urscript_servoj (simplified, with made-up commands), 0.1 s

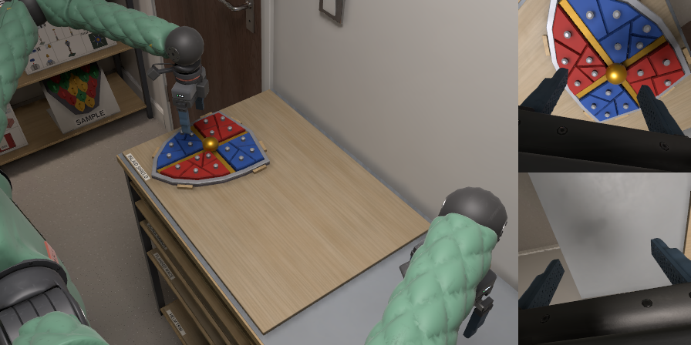R joints -7 115 14 107 115 -88 21, 621 -582 272, 0 0 -100, 0 100 0, 110. L joints 105 54 -94 124 -78 92 -162, 619 201 155, 0 0 -100, 79 61 0, 88. Torso joints 505. Base. Camera 82 -834 1084, 42 58 -70, 81 -59 -1
right: servoj([-0.1211, 2.0043, 0.2442, 1.8692, 2.0066, -1.5363, 0.3721])
right: rq_move(0)
left: servoj([1.8314, 0.9447, -1.6341, 2.1680, -1.3701, 1.6029, -2.8329])
left: rq_move(52)
set_torso([0.505])
set_base([0.000, 0.000, 0.0000])

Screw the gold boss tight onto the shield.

right: servoj([-0.1236, 2.0044, 0.2441, 1.8691, 2.0059, -1.5344, 0.3721])
left: servoj([1.8616, 0.9678, -1.6127, 2.2187, -1.3260, 1.6262, -2.8005])
set_base([0.000, 0.000, 0.0003])
